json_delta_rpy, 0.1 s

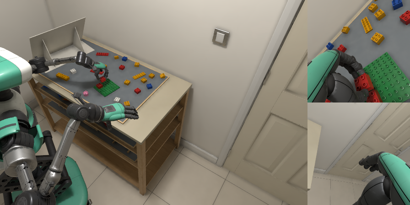R 469 -356 330, 27 0 -96, 96 1 27, 96, tips 15 -12 123, 21 106 124, 4 106 125, -13 107 122, -28 104 102. L 578 213 92, -1 0 -100, -97 -24 1, 26, tips 15 -26 124, 25 -66 125, 7 -67 125, -10 -43 55, -22 -42 51. Base. Camera 267 -927 1071, 36 58 -73, 86 -51 2

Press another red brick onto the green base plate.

{"left": {"position": {"x": -1.3, "y": -15.9, "z": -3.2}, "rotation": {"roll": -0.3, "pitch": -0.1, "yaw": 0.3}, "grip": 0.12}}
